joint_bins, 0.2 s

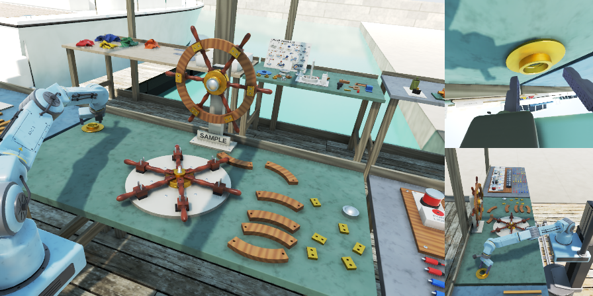R joints -35 75 -44 41 53 59 115, 791 344 44, 38 37 -85, -70 72 0, 66. Torso joints 526. Base. Camera -250 -608 651, 84 26 -48, 34 -94 8

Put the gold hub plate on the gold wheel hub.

129 131 128 123 128 128 130 234 128 128 128 128
